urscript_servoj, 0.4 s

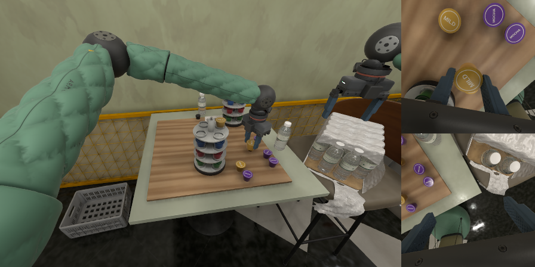R joints 101 67 -83 114 -80 104 -132, 670 -399 301, 0 0 -100, 0 -100 0, 110. L joints 107 14 -110 100 104 -72 29, 708 -134 124, 0 0 -100, -79 -62 0, 42. Torso joints 542. Base. Camera 150 7 566, 80 11 -59, 14 -99 -1
servoj([1.7604, 1.1768, -1.4487, 1.9832, -1.3888, 1.8101, -2.3095]) # right
rq_move(0) # right
servoj([1.8635, 0.2389, -1.9177, 1.7372, 1.8074, -1.2559, 0.5098]) # left
rq_move(159) # left
set_torso([0.542])
set_base([0.000, 0.000, 0.0000])

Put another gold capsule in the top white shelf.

servoj([1.7614, 1.1766, -1.4482, 1.9823, -1.3880, 1.8113, -2.3100]) # right
servoj([1.8924, 0.3007, -1.8800, 1.8205, 1.8154, -1.2938, 0.2307]) # left
rq_move(168) # left
set_torso([0.541])
set_base([0.000, 0.000, 0.0001])
